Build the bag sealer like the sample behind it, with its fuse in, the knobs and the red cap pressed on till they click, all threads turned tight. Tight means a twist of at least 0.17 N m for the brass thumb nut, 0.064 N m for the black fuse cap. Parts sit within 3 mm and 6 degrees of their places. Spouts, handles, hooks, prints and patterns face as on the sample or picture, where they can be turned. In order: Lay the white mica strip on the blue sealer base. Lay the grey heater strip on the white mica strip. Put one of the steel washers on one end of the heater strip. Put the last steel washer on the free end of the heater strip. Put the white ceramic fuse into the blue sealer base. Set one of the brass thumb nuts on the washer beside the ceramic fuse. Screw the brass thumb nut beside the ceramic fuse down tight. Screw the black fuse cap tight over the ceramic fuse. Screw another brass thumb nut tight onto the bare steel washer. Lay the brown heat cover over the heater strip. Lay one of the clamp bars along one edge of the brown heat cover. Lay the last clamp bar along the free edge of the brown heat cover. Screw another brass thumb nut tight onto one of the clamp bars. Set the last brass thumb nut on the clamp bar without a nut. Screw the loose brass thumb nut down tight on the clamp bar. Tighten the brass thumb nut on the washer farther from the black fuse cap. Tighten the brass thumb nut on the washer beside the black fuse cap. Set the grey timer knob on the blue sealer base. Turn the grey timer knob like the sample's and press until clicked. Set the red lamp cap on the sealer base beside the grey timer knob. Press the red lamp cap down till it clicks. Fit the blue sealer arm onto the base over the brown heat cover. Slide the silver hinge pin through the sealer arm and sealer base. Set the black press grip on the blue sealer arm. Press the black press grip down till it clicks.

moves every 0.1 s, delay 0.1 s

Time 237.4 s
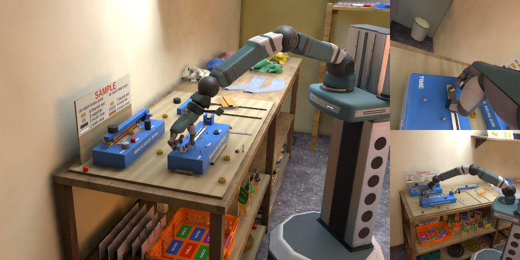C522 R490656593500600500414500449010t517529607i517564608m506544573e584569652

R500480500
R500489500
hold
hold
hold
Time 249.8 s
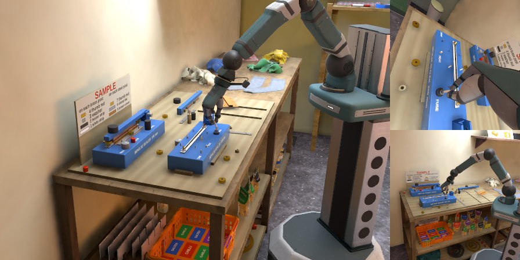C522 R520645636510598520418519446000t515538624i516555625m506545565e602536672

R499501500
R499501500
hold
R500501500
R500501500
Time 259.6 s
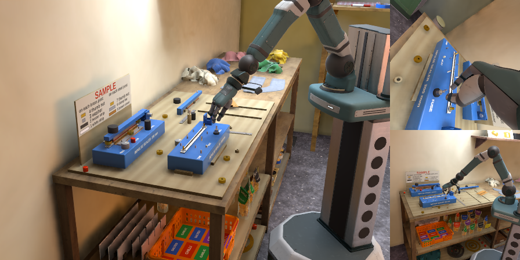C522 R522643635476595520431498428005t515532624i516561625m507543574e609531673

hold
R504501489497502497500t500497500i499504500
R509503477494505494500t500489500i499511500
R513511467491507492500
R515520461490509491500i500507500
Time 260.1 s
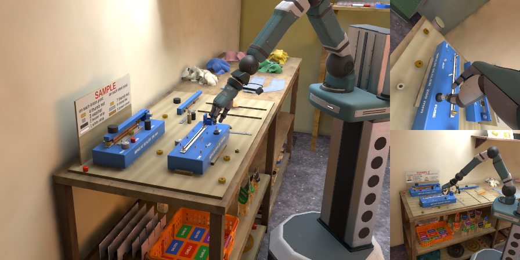C522 R524644630481597517428498430010t515529624i515565625m507543574e609531672

R516527458489509491500
R515529460490509491500
R513528469493507493500
R509524479495505495500
R505514489
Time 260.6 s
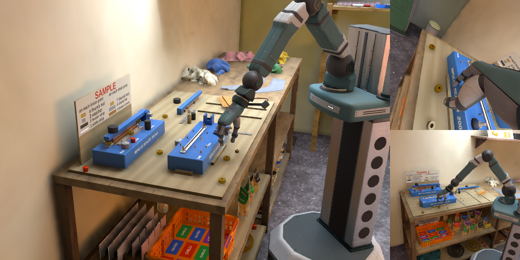C522 R532657611498600502418500442021t515522624i515572625m507543574e604539662

R502505496
R501500499
hold
R500501499
R496506497
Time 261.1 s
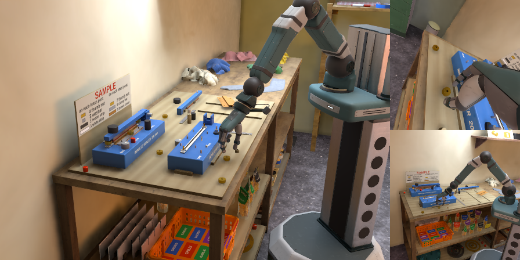C522 R533661608500600500417500444021t515522624i515572625m507543574e602541659

R492512495
R493515496
R497515499
R500511500
R501508500
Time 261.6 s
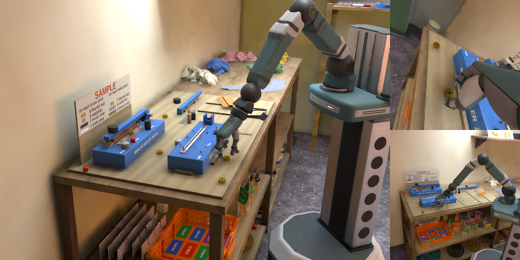C522 R531667606500600500417500444021t515522624i515572625m507543574e599546657

R500504500
hold
hold
Rt500506500i500495500
hold
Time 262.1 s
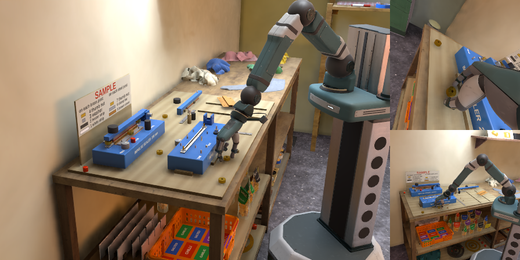C522 R531669606500600500417500444021t515522624i515572625m507543574e598547656

Ri500494500
Rt500504500i500494500
Rt500504500i500494500
Rt500504500i500494500
Rt501504499i501495499
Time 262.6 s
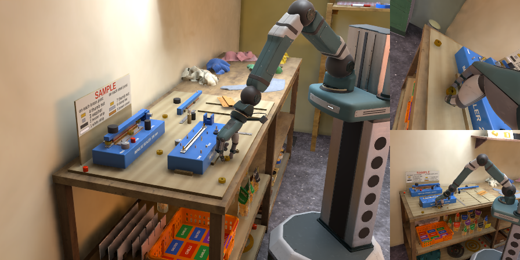C522 R531669606500600500417500444010t515528625i515564626m507543574e598547656

Rt501509498i502491497m500500497
Rt501513496i502487495
Rm500500497
Rt501515496i502487496m500500497
Rm500500497
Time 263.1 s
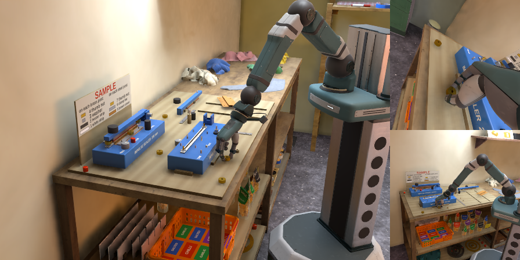C522 R531669606500600500417500444009t515529624i515562625m507543571e598547656

Rm500500497
hold
Rt501513496i502486496m500500497
R500498500
R500487500m500500497
R500473502
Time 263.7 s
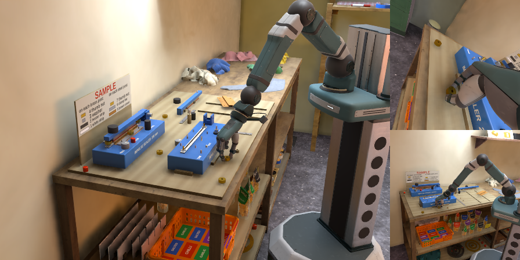C522 R531669606500600500417500444008t516530624i516563626m507544566e598547656

R498461507500501500500m500501498
R494456513500503500500
R488460523500505500500
R484468533500507500500
R480477540500509500500
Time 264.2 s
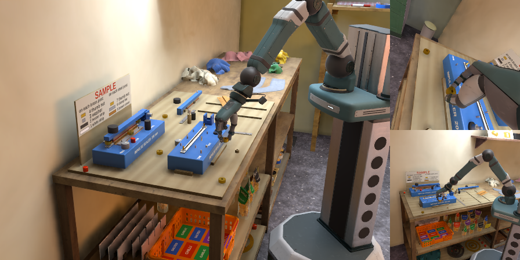C522 R528650612500600500415500447009t516530624i516563626m507545564e605537664

R478485543500509500500
R477491545500510500500
R477494547500510500500
R478498546501509500500
R479503543501508500500
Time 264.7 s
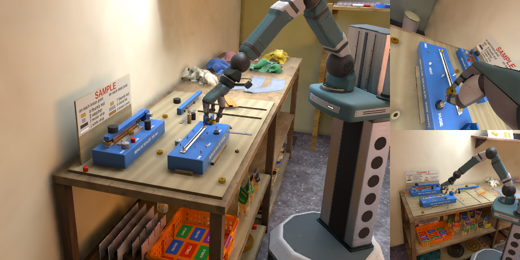C522 R517642634500600499407500463009t516530624i516563626m507545563e605533674

R484511532500507500500
R491516519500504500500
R496512509
hold
hold
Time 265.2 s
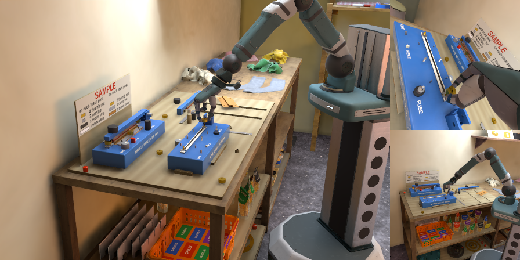C522 R511647647500600500404500472009t516530624i516563626m507545563e600536678

hold
R499503501
R499507501
R499508500
R500508500
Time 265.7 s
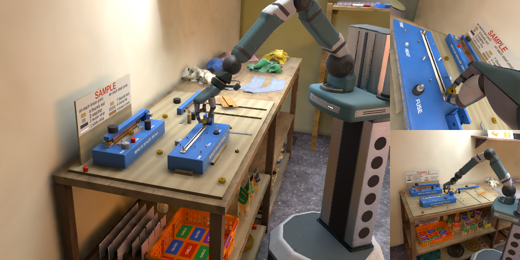C522 R510649648500600500404500472009t516530624i516563626m507545563e599536678

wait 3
R500500500t500507498i501493498
Rt500499500i500499500
Rt500498500i500502500
Rt500497500i500504500
hold
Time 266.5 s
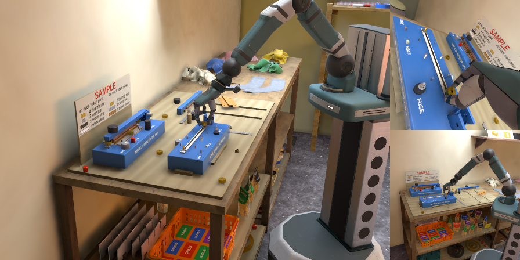C522 R510651648500600500404500472012t516527624i516564626m507545563e598537677

hold
Rt500501500i500502500m500499505
Rt500501500m500499507
R500501500m499499507
R500503500i499500500m499500506
R504503497m500500502
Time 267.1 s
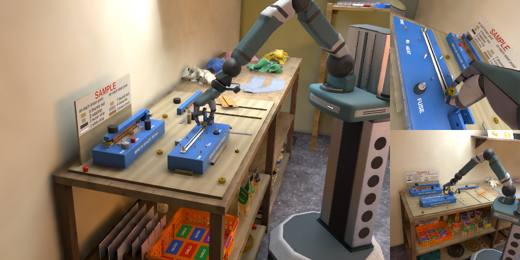C522 R510651648500600500404500472014t516526624i516568626m507543570e598537677

R512502492500498500500m500500502
R513500493
R504500501500500500500
R496500509500502500500i500498499m500501501
R495501513500503500500i500497499
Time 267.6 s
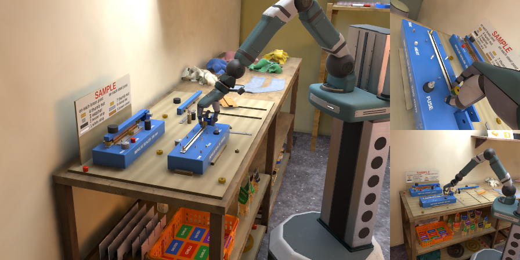C522 R514652646500600500404500470015t516526624i515569626m506543573e600536676

R497501515500503500500i500496499
R501500516500503499500
R495500511i500494499
R482500502500501500500i500493499
R480500494i500497499
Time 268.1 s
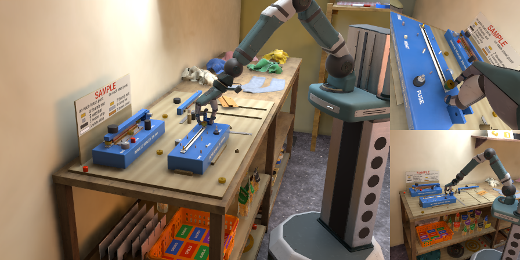C522 R512652652500600500403500475014t516526624i515568625m506544574e599537679

R492500491500499500500i500501500
R503499489500498500500
R506500487500497501500
R503500485500497501500t505503500
R500499485500498500500t506505500
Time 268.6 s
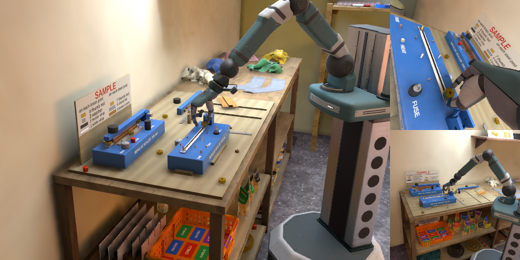C522 R508652648500600500404500472018t511522625i515566625m506544574e597539677

R504499490500498500500t506508499
R517500500t504509499
R519500507t502507499
R508500509500502500500t499500500
R497500510500503500500t498498500i500501500
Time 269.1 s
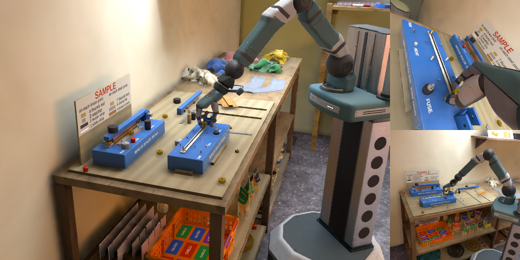C522 R514652645500600500405500470011t518529624i515567625m506544574e599537676

R495501514500503499500
R497500516500503500500i499498500
R500500516500503500500t499499500
R495500510i500494499
R482500501i500494499
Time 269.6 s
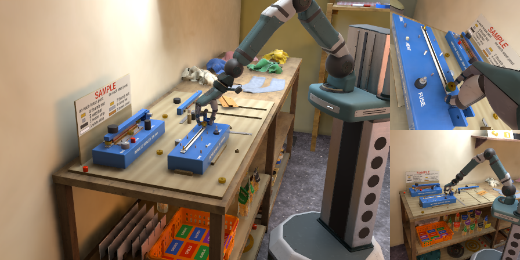C522 R512652651499600500403499474015t516527624i515571626m506544574e599536678

R480501494i500498500
R492501491500499500500i500501500
R503499490500498500500
R506499487500497500500
R503500485500497500500t504503500
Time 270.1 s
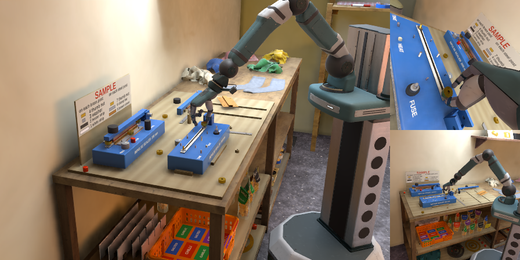C522 R508652649500600500404500473016t512524624i515567625m506544574e596539677

R500500485t506505500
R504499490500498501500t507508499
R517499500t505509499
R519500507500500500500t502507499
R508500509500502500500t498500500
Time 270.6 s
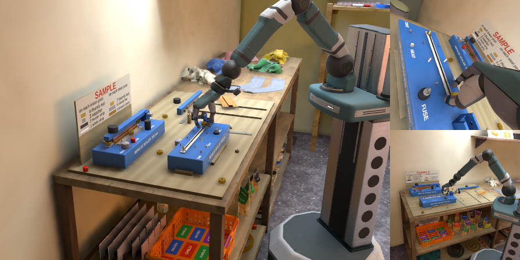C522 R511652644500600500405500469013t517527624i515567625m506544574e598538676

R497500510500503500500t497498500
R495501514500503499500
R497500516500503499500t499498500
R500500516500503500500i500495500
R495500510
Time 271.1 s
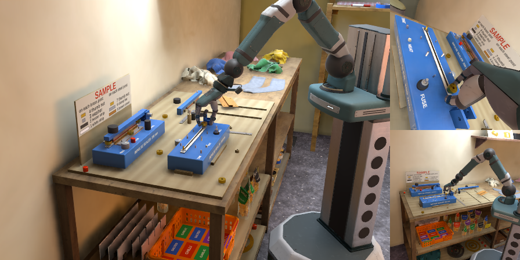C522 R512652649500600500404500473016t515527624i515571626m506544574e599537678

R483500501i500494499
R480501494i500498499
R491501491500499500500i500501500
R503499489500498500500
R506499487500497500500t503503500
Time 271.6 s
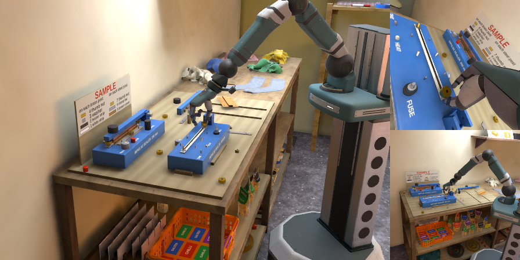C522 R507652650500600500403500474016t513524624i515566625m506544574e596539678

R503500486500497500500t504504500
R499500485t506506500
R505499490499498501500t506508500
R517500499500499501500t504510499
R519500507500500500500t501507499
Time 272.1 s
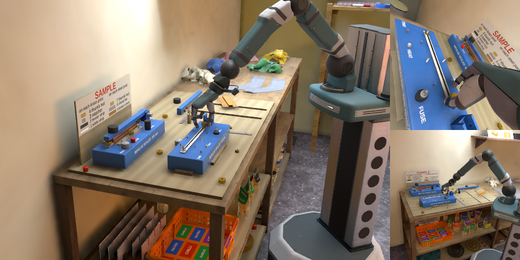C522 R509652644500600500405500470016t516524625i515567625m506544574e597539675

R508499510500501500500t499500500
R497500510500502500500t498497500
R494501513500503499500t498497500
R497500516500503499500
R501500516500503500500i499496499
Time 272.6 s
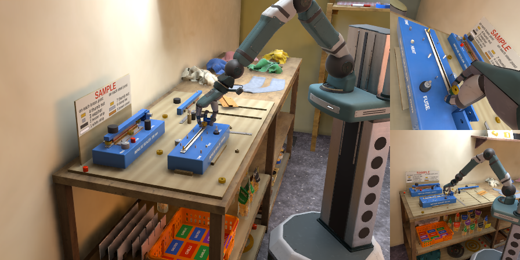C522 R512652648500600500404500472015t516527624i516570626m506544574e599537677

R502500512
R502500507i500494499
hold
Ri500498500
hold
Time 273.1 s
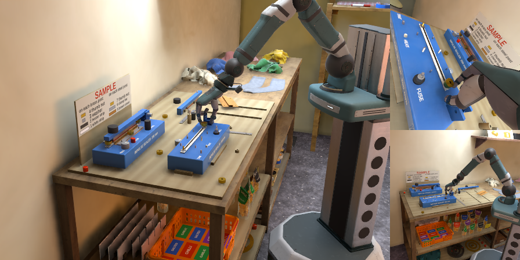C522 R513652653500600500403500475013t516527624i515566625m506544574e599536679

R493500498
R480501495
R480501492i500501500
R493500490500499500500
R504499489500498500500
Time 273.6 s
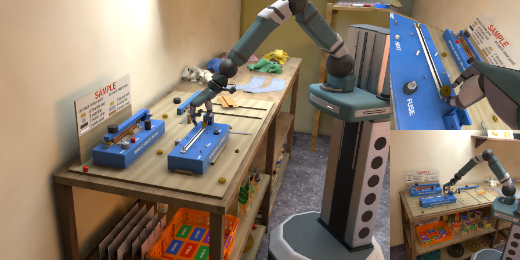C522 R507652650500600500403500474015t514525625i515566625m506544574e596539678

R506499487500498500500
R502499485500498500500t505503500
R499499485500498500500t506505500
R505500490500498501500t506508499
R517500500t504510499
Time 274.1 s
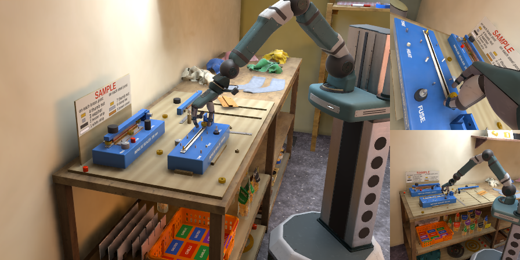C522 R509652644501600500404501470019t515521625i515567625m506544574e596539676

R519499507
R508499510500501500500t499500500
R497501511500502499500t498498500
R495501514500503499500t498497500
R498500516500503500500
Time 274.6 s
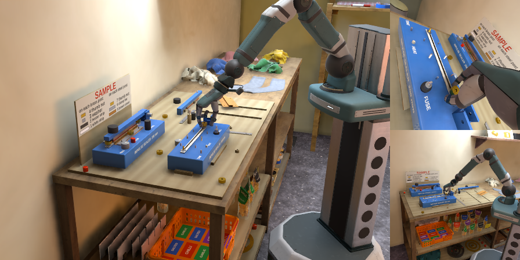C522 R513652647500600500404500471014t516528624i515570626m506544574e599537677

R501501516500503500500i500496499
R495501510i500494499
R482500501
R480500494i500498500
R492500491500499500500i500501500
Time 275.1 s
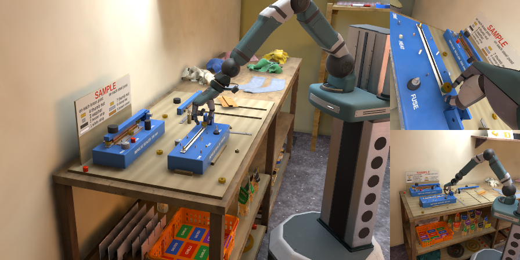C522 R508652651500600500403500475014t515526624i515566625m506544574e597538678

R503500489500498500500
R506500487500498500500
R503500486500498500500t505503500
R499499485500498501500t506506500
R504499490500498501500t506508499
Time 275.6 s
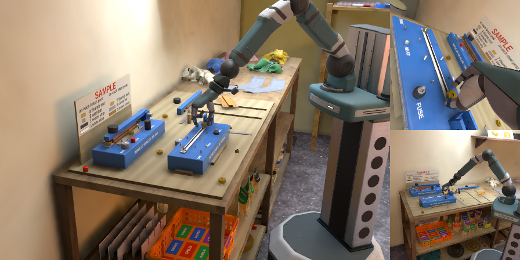C522 R509652645501600500404501471020t512520625i515567625m506544574e597539676

R517500499t505510499
R520500507t502507499
R508500510500502500500t499500500
R497500511t498498500
R494501513500503499500t498497500
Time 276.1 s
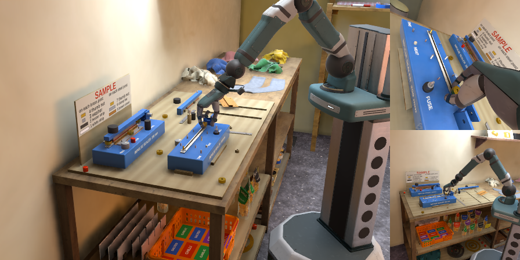C522 R513652646500600500404500471013t517529624i516569625m506544574e599536676

R497500516500503499500
R501500516500503500500t499499500i500496499
R495500510500502500500i500494499
R482500501
R480501494i500498500
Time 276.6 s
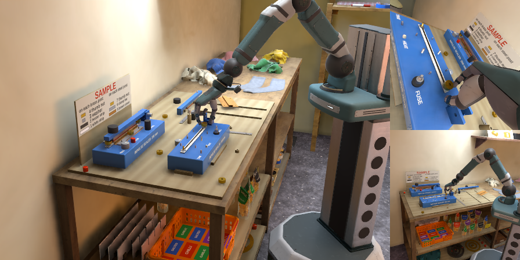C522 R511652652500600500403500475014t515526624i515567625m506544574e599537679

R492501491500499500500i500501500
R503499489500498501500
R506499487500497501500
R503500486500497500500t505504500
R499500485500498500500t506506500
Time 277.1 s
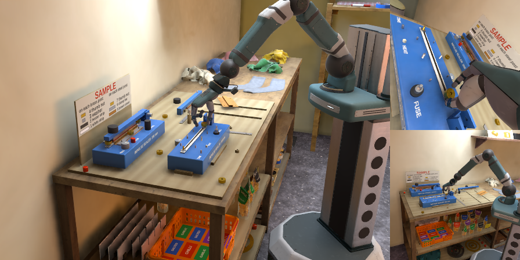C522 R509652647500600500404500472019t511521625i515567625m506544574e597539677

R504499490500498500500t506508499
R517499499t504510499
R519499507t502507499
R508500510500502500500t499500500
R497501511500503500500t498497500
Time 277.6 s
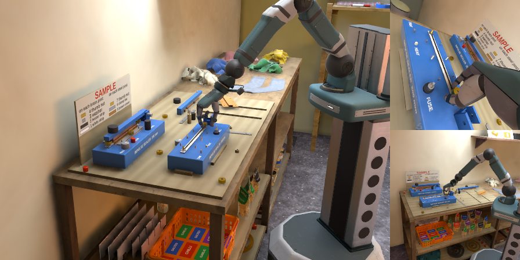C522 R514652645500600500405500470011t518530624i515568625m506544574e599537676

R495501513500503500500
R497500516500503500500i499498500
R501500516500503500500t499499500i499496500
R495501510i500494500
R482500501
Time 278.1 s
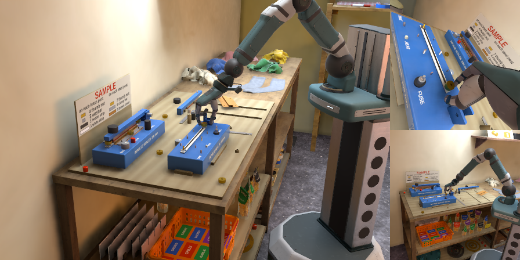C522 R512652652500600500403500475015t516526624i515569626m506544574e599536678

R480500494
R492500491500499500500i500501499
R503500489500498500500
R505500487500497500500t502503500i500501500
R503500486500497500500t504504500
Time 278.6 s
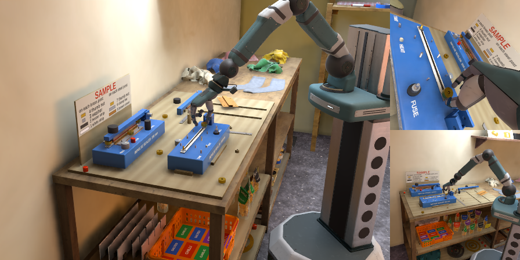C522 R508652648500600500404500473017t511523624i515567625m506544574e596539677

R500499485t506506500
R505499490500498501500t507508499
R517500499t505510499
R519500506500500500500t502507499
R508500509500502500500t499500500
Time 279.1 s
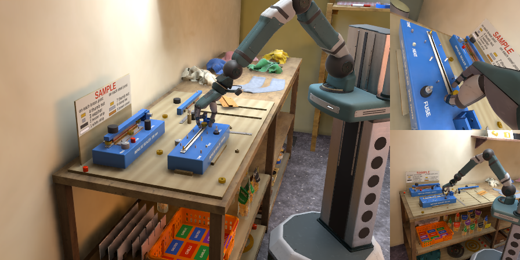C522 R513652644500600500405500469012t518529624i515567625m506544574e598538676

R497500508t498497500
Rt498497500
R500500504500501499500
Rt499499500
Ri499497499
